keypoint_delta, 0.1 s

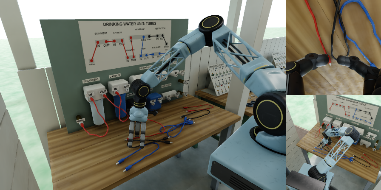R -46 569 772, -9 100 0, -3 0 -100, 16, tips 0 -22 158, 30 125 157, 0 18 160, -30 124 158. Base. Camera 636, -1 39 92, 100 3 0

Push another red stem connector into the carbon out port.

R501512500503499495502499504t500502499i500498502m500498499r500499501 B500500500
